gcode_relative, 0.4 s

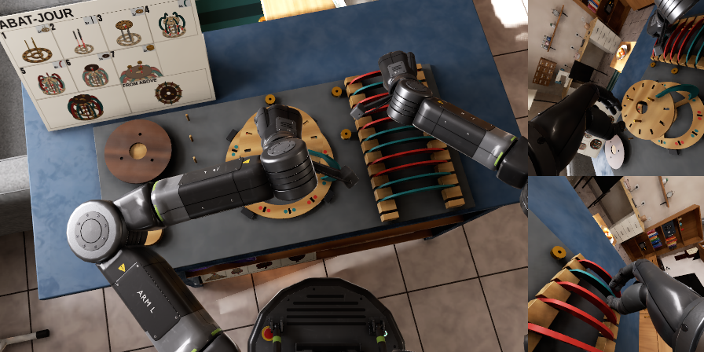R 674 -104 80, 20 -29 -94, 96 24 13, 15, tips 16 32 125, 24 61 126, 7 62 126, -10 41 66, -21 39 60. L 449 176 282, 5 26 -97, -98 18 0, 20, tips 15 -30 124, 23 -64 125, 6 -64 125, -10 -40 66, -21 -39 59. Base. Camera 138 190 1165, 27 1 -96, 0 -100 -1

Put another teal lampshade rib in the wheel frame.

T1 G91 G1 X0.0 Y-0.2 Z-10.0 A0.0 B0.0 C0.0 S0.0
T1 M100 (thumb) -0.8 7.2 0.1
T1 M100 (index) 0.1 -9.0 0.2
T1 M100 (middle) -0.5 -8.8 -0.1
